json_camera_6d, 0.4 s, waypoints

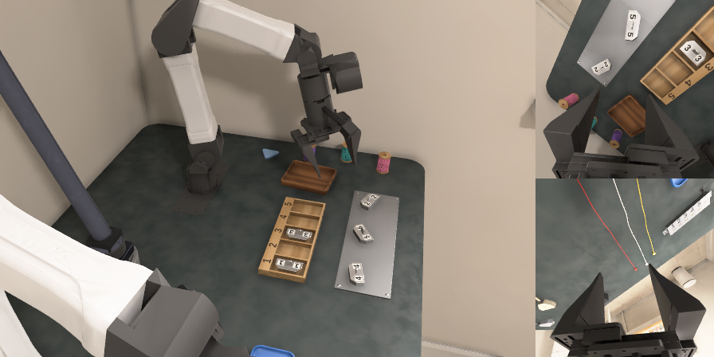R -30 312 551, 33 78 53, 68 -59 44, 75. L 142 -24 1033, 25 84 48, -95 31 -5, 75. Camera 691, 0 -81 -59
{"right": {"position": [-0.030, 0.312, 0.551], "rotation": [-0.653, -0.215, 0.726, 0.681, -0.586, 0.439], "gripper": 0.075}, "left": {"position": [0.142, -0.024, 1.033], "rotation": [0.193, 0.440, -0.877, -0.949, 0.312, -0.052], "gripper": 0.075}}

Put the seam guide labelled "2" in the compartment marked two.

{"right": {"position": [-0.030, 0.312, 0.551], "rotation": [-0.653, -0.215, 0.726, 0.681, -0.586, 0.439], "gripper": 0.075}, "left": {"position": [0.167, -0.026, 1.034], "rotation": [-0.007, 0.603, -0.798, -0.975, 0.174, 0.140], "gripper": 0.046}}
